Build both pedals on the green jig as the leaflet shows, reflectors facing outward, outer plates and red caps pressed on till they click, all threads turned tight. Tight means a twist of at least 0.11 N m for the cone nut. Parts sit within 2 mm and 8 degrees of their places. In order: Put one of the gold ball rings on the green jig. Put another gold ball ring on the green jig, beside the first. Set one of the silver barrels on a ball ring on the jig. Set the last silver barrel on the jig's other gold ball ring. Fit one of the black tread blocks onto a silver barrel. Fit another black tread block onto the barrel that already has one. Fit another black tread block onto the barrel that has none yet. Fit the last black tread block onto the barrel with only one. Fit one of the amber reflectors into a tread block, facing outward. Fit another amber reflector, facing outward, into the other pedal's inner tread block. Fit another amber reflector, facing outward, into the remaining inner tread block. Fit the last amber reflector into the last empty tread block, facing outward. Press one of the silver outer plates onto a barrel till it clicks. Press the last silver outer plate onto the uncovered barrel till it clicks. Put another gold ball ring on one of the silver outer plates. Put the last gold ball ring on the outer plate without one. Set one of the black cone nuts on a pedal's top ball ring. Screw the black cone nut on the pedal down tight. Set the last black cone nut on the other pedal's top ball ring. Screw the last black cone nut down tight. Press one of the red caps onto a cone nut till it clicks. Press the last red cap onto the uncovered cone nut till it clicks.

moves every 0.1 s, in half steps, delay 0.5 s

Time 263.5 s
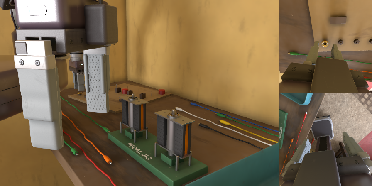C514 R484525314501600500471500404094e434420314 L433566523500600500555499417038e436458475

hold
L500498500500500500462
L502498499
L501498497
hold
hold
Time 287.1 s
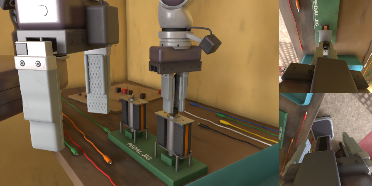C514 R484525313500600500471500404094e434420314 L520541373500600501592499539016e481428388

L497498502500616500500
L497498502500614500500
L497498502501614502500
L497498502501614502500
L497498502500612500500
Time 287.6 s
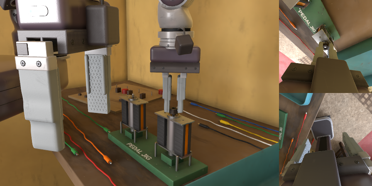C514 R484525314500600500471500404094e434420314 L520541373501600500596499472016e481428388

L497498502500612500500
L495498503500614500500
L496498505500614500500
L496498505503614501500
L498498504503614501500
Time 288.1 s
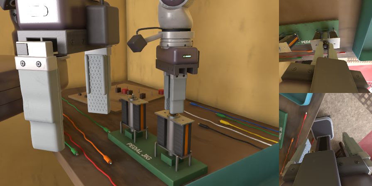C514 R484525313500600500471500404094e434420314 L520541373501600500519500402016e481428389

L498498504500614500500
L498498504500614500500
L499498506502614499500
L499498506502614499500
L499498506502612499500
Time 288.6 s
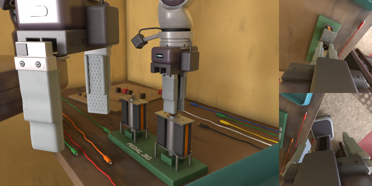C514 R484525313500600500471500404094e434420314 L520541373501600500422500437016e481428389

L500498504502614499500
L500498504502614499500
L500498504500614500500
L499498503500614500500
L499498503499588498500
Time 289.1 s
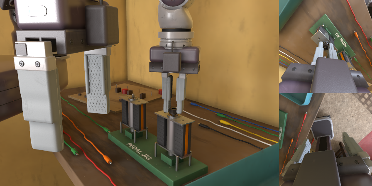C514 R484525313500600500471500404094e434420314 L520541373500600500409500541016e481428389

L499498503499542498500
hold
hold
L501498502500498500510
L501498502500498500509
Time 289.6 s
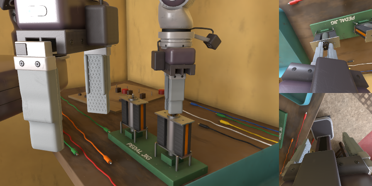C514 R484525313500600500471500404094e434420314 L520541373500600500494500600016e481429388

hold
hold
L498498501502492499500
L497498499502452499500
L496498500500410500500
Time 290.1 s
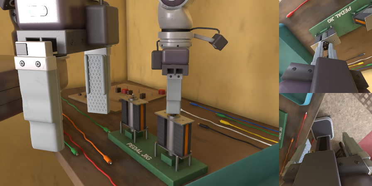C514 R484525313500600500471500404094e434420314 L520541373500600500512500599016e481429388

L497498502500392500500
L498498501500390500500
L498500501500390500500
L498500501500388500500
L498498501500388500500
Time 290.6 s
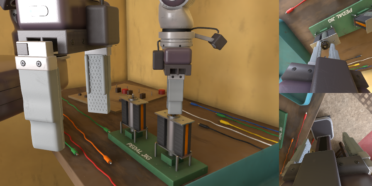C514 R484525314500600500471500404094e434420314 L520541373501600501496499600025e481429388

L498498501502388499500
L497498499502388499500
L497498499500388500500
L498498501500390500500
L498498501500388500500
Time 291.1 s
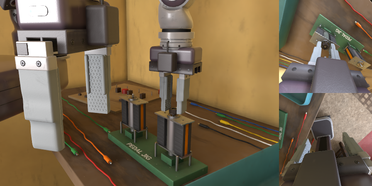C514 R484525314500600500471500404094e434420314 L520541373500600500412500547025e481429389

L497498499500390500500
L497498499500388500500
L497498499500388500500
L498500501499388498500
L498500501499390498500
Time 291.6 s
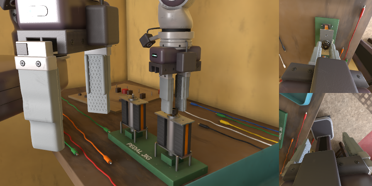C514 R484525314500600500471500404094e434420314 L520541373500600501417501444025e481429388

L497498499500388500500
L497498499500390500500
L498498501500388500500
L498498501500390500500
L497498499500390500500
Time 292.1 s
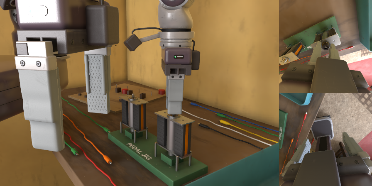C514 R484525313500600500471500404094e434420314 L520541373501600500508500400025e481429388

L497498499500388500500
L498498501500394500500
L498498501501424497500
L498498501501458497475
L497498499500482500500
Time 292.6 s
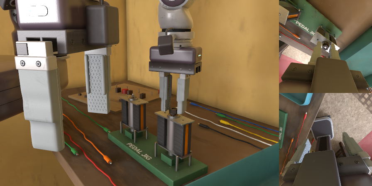C514 R484525314500600500471500404094e434420314 L520541373500600500591500459025e481429388

hold
hold
L498498501500510500500
L498498501500550500500
L498498501500592500500
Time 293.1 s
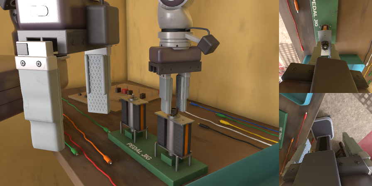C514 R484525314500600500471500404094e434420314 L520541373501600500593499537017e481428388

L498500501500610500500
L497500499500612500500
L497500499500614500500
L496500500500614500500
L497500502500614500500
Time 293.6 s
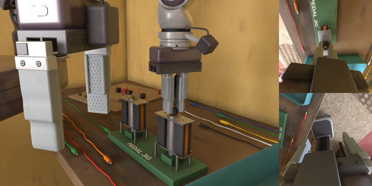C514 R484525313500600500471500404094e434420314 L520541373500600500597499524016e481429388

L497500502500614500500
L497500502500614500500
L495500503501614502500
L495500503501614502500
L495500503501614502500
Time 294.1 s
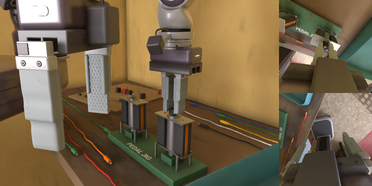C514 R484525314500600500471500404094e434420314 L520541373501600500567500426016e481428388

L496500505501612502500
L496500505500612500500
L496500505502614499500
L498500504502614499500
L499500506503614501500
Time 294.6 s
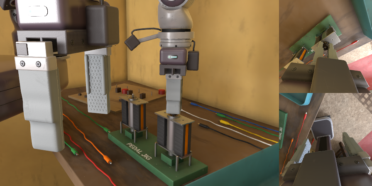C514 R484525313500600500471500404094e434420314 L520541373501600500465500406016e481428389

L499500506502614499500
L499500506500614500500
L500500504500612500500
L500500504502614499500
L500500504502614499500
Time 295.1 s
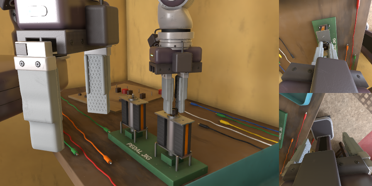C514 R484525313500600500471500404094e434420314 L520541372501600500401501487016e481429389

L500500504500612500500
L499500503500604500500
L501500502499566498500
L501500502499522498500
hold
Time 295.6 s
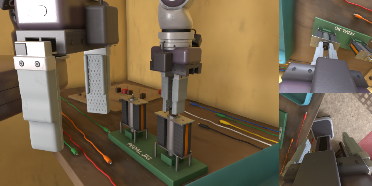C514 R484525313500600500471500404094e434420314 L520541373500600500443500582016e481429388

hold
L501498502502500499510
L501498502502500499509
L499500503
hold
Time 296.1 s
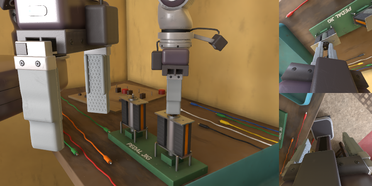C514 R484525314501600500471500404094e434420314 L520541373500600500512500599016e481429388

L497498499500474500500
L497498499500428500500
L498498501499398498500
L498498501499390498500
L498498501500388500500
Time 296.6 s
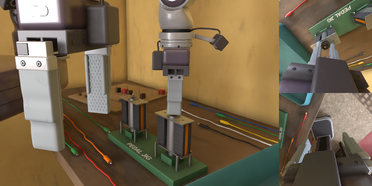C514 R484525314500600500471500404094e434420314 L520541373501600501513499599025e481429388

L498498501500388500500
L498498501500390500500
L496498500500388500500
L497498499500388500500
L498500501500390500500
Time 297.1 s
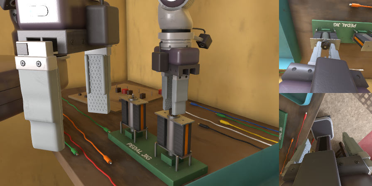C514 R484525314500600500471500404094e434420314 L520541373501600500448500585025e481429389

L498500501500390500500
L497498499500388500500
L497498499500388500500
L498498501500390500500
L498498501500388500500
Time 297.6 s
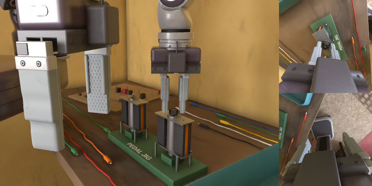C514 R484525314500600500471500404094e434420314 L520541373501600500400501494025e481429389

L497498499500388500500
L497498499500390500500
L498498501500388500500
L498498501499388498500
L497500499499390498500
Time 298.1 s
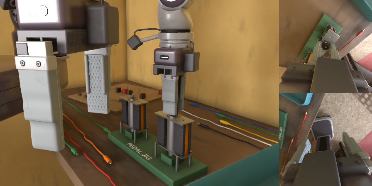C514 R484525314500600500471500404094e434420314 L520541373501600501456501410025e481429388

L497498499500388500500
L498498501500390500500
L498498501500388500500
L498498501500388500500
L499498498500408500500
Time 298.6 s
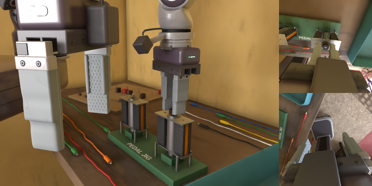C514 R484525314500600500471500404094e434420314 L520541373501600500558500418025e481429388

L497500499500442500500
L498498501502472499475
L498498501
L498498501499498498500
L498498501499500498500
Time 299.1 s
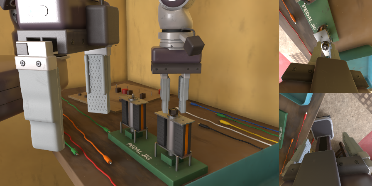C514 R484525314500600500471500404094e434420314 L520541373500600500599500512025e481429389

L498498501500528500500
L498498501500574500500
L498498501500604500500
L498498501500612500500
L498498501500614500500
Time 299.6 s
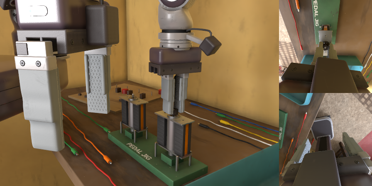C514 R484525314500600500471500404094e434420314 L520541373500600500592500540016e481429388

L497498502500612500500
L497498502500614500500
L497498502500614500500
L497498502500612500500
L497498502500612500500
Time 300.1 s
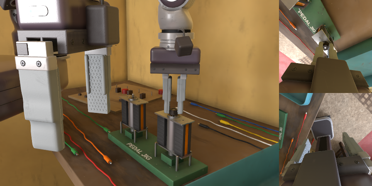C514 R484525314500600500471500404094e434420314 L520541373500600500596500471016e481429388

L495498503500614500500
L495498503500614500500
L496498505501614502500
L496498505501614502500
L496498505502614499500
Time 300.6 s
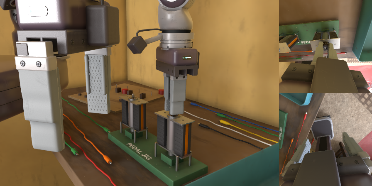C514 R484525313500600500471500404094e434420314 L520541373501600500519500402016e481429388

L498498504502612499500
L499498506503612501500
L499498506502614499500
L499498506500616500500
L499498506500614500500
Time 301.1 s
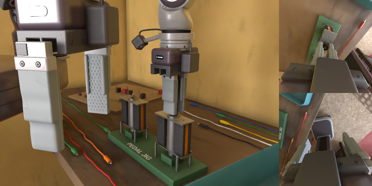C514 R484525313500600500471500404094e434420314 L520542373501600500422500438016e481429389

L500498504502614499500
L500498504502614499500
L500498504502614499500
L500498504500614500500
L499498503500588500500
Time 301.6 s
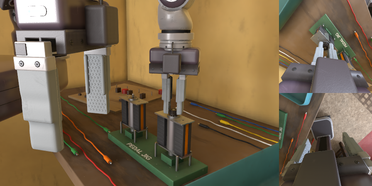C514 R484525313500600500471500404094e434420314 L520542373500600500409500541016e481429389

L499498503499542498500
hold
hold
L501498502502500499510
L501498502502500499509
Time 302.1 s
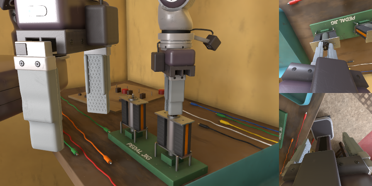C514 R484525313500600500471500404094e434420314 L520542373500600500494500600016e481429388

L499498503500498500500
hold
L498498501500492500500
L497498499500452500500
L497498499500410500500
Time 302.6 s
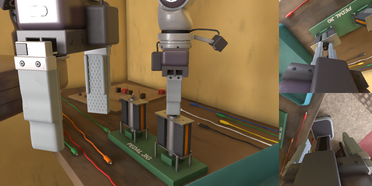C514 R484525313500600500471500404094e434420314 L520542373500600500513500599021e481429388

L498500501500392500500
L498500501502390499500
L498498501502388499500
L498498501500388500500
L497498502500388500500
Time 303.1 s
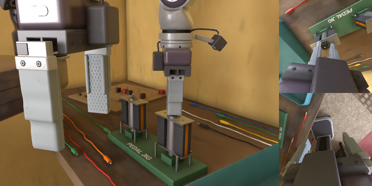C514 R484525314500600500471500404094e434420314 L520541373500600500497500600025e481429388

L496498500500388500500
L497498499500388500500
L498498501500388500500
L498498501500388500500
L497498499500390500500
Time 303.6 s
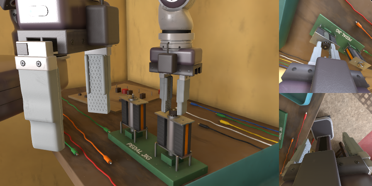C514 R484525314500600500471500404094e434420314 L520542373500600500411500547025e481429388

L497498499500390500500
L497498499500388500500
L498498501500388500500
L498498501500390500500
L499498498500390500500
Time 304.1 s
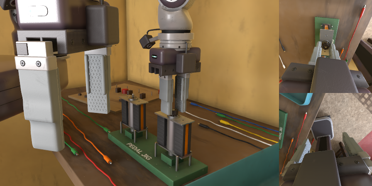C514 R484525314500600500471500404094e434420314 L520542373500600500417500444025e481429389

L499500498500388500500
L498500501500388500500
L498498501500390500500
L497498499502390499500
L497498499502390499500
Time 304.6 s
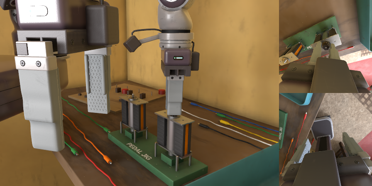C514 R484525314500600500471500404094e434420314 L520542373500600500509500400025e481429389

L498498501499390498500
L498498501499394498500
L498498501500424500500
L498498501500458500475
L498498501500482500500
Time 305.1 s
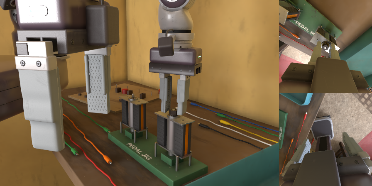C514 R484525314500600500471500404094e434420314 L520542373500600501592500460025e481429388

hold
hold
L500498500500508500500
L498498501500546500500
L498498501499588498500
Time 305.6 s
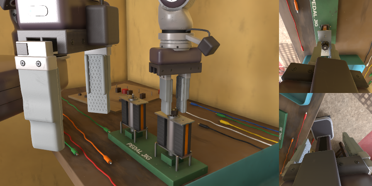C514 R484525314500600500471500404094e434420314 L520542373500600500593500537017e481429388

L498500501499608498500
L497500499500608500500
L497500499500608500500
L496500500500610500500
L496500500500610500500
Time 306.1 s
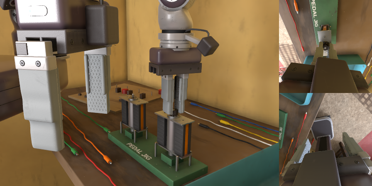C514 R484525314500600500471500404094e434420314 L520542373500600500597500525016e481429388

L497500502500608500500
L497500502500608500500
L495500503500608500500
L495500503500608500500
L495500503501608502500
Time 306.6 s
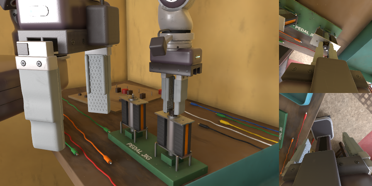C514 R484525314500600500471500404094e434420314 L520542373501600500571500430016e481429388

L496500505503608501500
L496500505502608499500
L496500505500610500500
L496500505501608502500
L499500506503608501500
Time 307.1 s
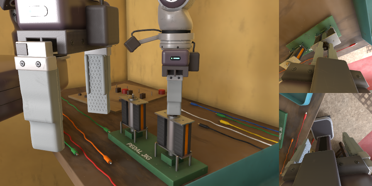C514 R484525313500600500471500404094e434420314 L520542373501600500475500403016e481429389

L499500506502608499500
L499500506502610499500
L499500506502610499500
L499500506500610500500
L500500504500604500500
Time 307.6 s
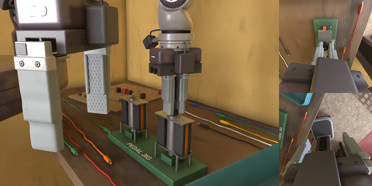C514 R484525313500600500471500404094e434420314 L520542372501600500404500473016e481429388

L499500503502564499500
L497500502502524499500
hold
hold
L497500502500500500512
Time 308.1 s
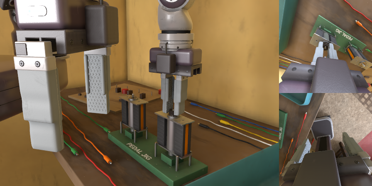C514 R484525313500600500471500404094e434420314 L520542373500600500427500569017e481429389

hold
hold
hold
hold
hold
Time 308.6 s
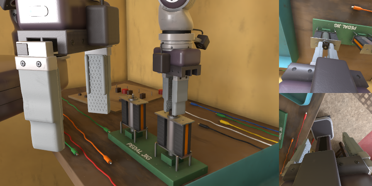C514 R484525313500600500471500404094e434420314 L520542373501600500450500586018e481429388

L497480499
L497464507500498500500
L496458538500488500500
L494462573500476500503
L491480595500468500500
L490500605500466500500
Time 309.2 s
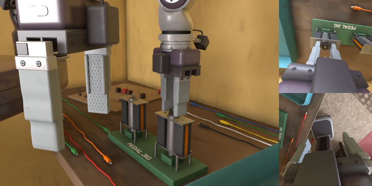C514 R484525313500600500471500404094e434420314 L520542373500600500450500586030e481429388

L489510611501468502500
L486512610503468501500
L484514609503468501500
L481514609503470501500
L475514608503472501500
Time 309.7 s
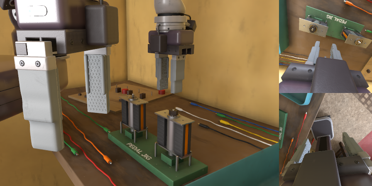C514 R484525314500600500471500404094e434420314 L519534390501600499434501575033e475423397

L473514607503472501500
L468514607503472501500
L467512606504474500500
L463512603504474500500
L459512604503472501500
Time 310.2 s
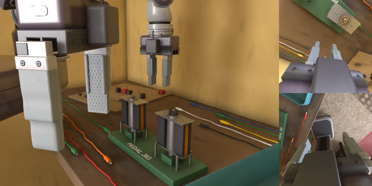C514 R484525314500600500471500404094e434420314 L515537419500600499415501553033e475424410

L457512600503472501500
L454514600503472501500
L452514601503470501500
L451514599503470501500
L448514598504470502500
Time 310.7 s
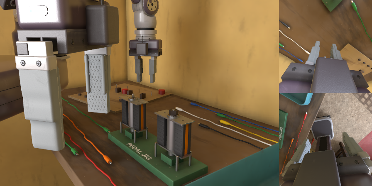C514 R484525314500600500471500404094e434420314 L506541448501600499405501530033e474426425

L447514597504468502500
L448516594503468501500
L448516594501468502500
L447516597501466502500
L447518597503466501500
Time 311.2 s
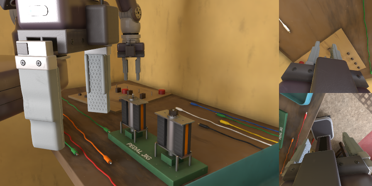C514 R484525314500600500471500404094e434420314 L493545476501600499400501503033e469431441

L447518597503466501500
L447518597503464501500
L449518596503462501500
L451522595503464501500
L453530591501464502500
